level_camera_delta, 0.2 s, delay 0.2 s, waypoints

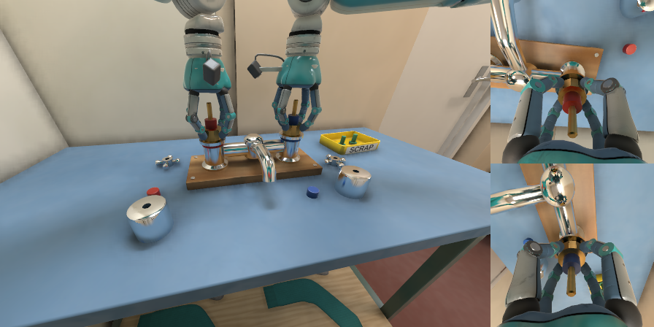R 106 104 365, 1 100 0, 71 -1 70, 37, tips 0 -25 122, 24 0 123, 0 25 123, -26 0 123. L -70 109 330, -1 100 -1, -47 -1 -88, 38, tips 0 26 123, 25 0 123, 0 -26 123, -26 0 123. Base. Camera 213, 0 50 87, 100 0 0

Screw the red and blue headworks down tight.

R501453499500486500538t500481501i524500500m500519500r483500500 L499450499500489500534t500518500i521500499m500482500r483500500 B500500500
